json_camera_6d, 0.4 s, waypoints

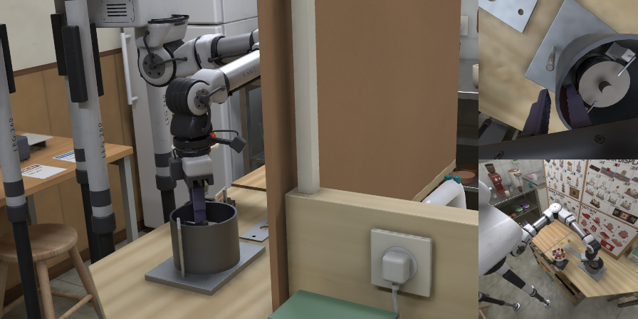R -76 103 1291, 6 96 29, 24 27 -93, 22. Base. Camera 551, -6 -95 -29
{"arm": {"position": [-0.076, 0.103, 1.291], "rotation": [0.968, -0.126, 0.216, 0.242, 0.265, -0.933], "gripper": 0.022}, "base": [0.000, 0.000, 0.000]}

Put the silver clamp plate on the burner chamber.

{"arm": {"position": [-0.070, 0.049, 1.283], "rotation": [0.956, -0.137, 0.261, 0.289, 0.258, -0.922], "gripper": 0.062}, "base": [0.000, 0.000, 0.000]}
